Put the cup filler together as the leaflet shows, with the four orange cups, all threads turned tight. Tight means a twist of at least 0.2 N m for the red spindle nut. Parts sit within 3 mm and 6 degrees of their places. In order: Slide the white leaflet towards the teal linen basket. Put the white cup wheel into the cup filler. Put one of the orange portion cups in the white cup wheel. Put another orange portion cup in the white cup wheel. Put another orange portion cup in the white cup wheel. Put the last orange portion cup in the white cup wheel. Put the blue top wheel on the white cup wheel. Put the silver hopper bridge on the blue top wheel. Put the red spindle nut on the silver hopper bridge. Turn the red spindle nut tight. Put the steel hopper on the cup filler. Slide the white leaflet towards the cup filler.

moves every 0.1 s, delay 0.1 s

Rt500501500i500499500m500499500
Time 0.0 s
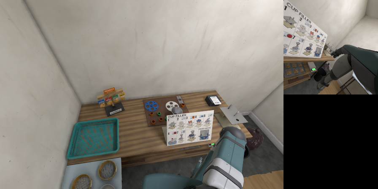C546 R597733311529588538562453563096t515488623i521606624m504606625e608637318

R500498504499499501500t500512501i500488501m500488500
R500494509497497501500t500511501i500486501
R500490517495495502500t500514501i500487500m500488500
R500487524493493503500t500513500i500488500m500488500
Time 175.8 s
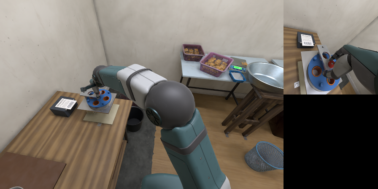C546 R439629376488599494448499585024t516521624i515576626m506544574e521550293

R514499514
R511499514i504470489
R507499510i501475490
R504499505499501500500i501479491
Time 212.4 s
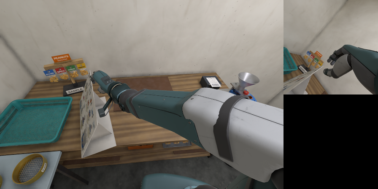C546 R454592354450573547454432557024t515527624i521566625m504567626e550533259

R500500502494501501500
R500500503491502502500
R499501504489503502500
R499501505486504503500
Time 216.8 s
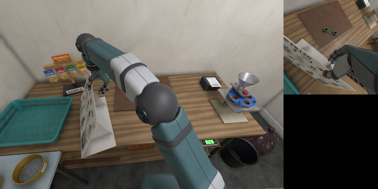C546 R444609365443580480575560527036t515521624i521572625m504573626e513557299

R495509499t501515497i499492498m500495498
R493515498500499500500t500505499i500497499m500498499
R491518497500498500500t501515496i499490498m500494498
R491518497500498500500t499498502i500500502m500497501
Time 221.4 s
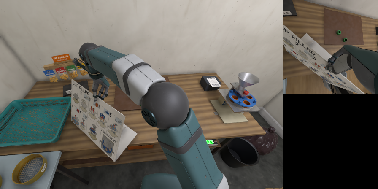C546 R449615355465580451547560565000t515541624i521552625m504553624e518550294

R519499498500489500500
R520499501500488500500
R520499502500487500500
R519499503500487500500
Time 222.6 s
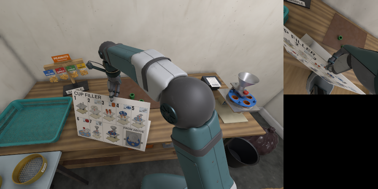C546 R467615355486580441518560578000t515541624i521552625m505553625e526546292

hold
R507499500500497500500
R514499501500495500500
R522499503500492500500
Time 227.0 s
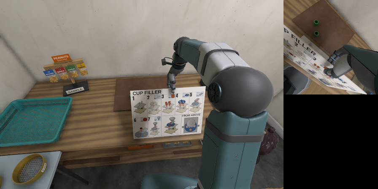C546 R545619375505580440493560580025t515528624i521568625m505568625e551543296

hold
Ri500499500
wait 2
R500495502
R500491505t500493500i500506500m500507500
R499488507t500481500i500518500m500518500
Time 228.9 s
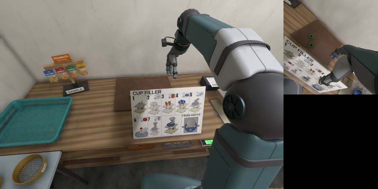C546 R540591377504593464491536593080t515499624i521594625m504594625e551537281

R491479482516499502500
R492482484513499502500
R494485487511499502500
R495489491509499501500
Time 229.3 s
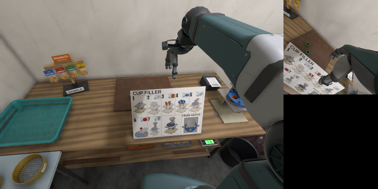C545 R536583371502599487488513598080t515499624i521594625m504594625e552533262

R496492493506499501500
R498496496
R500499499501500500500
R500500500
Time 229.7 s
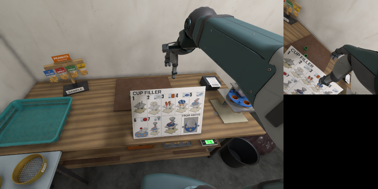C546 R535579368501600496487504599080t515499624i521594625m504594625e553533254

hold
hold
hold
hold
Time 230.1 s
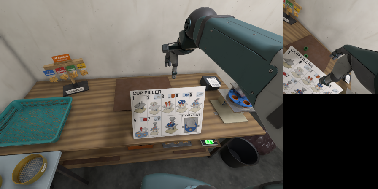C546 R535579368501600497487503599080t515499624i521594625m504594625e553533253

hold
hold
hold
hold
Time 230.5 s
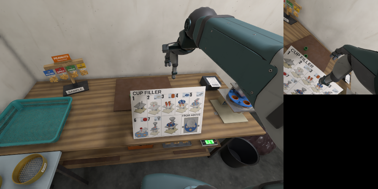C546 R535579368501600497487503599080t515499624i521594625m504594625e553533253

hold
hold
hold
hold
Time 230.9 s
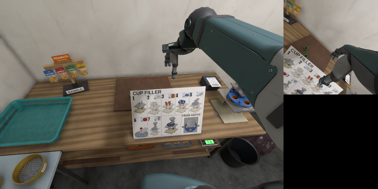C546 R535579368501600497487503599080t515499624i521594625m504594625e553533253

done
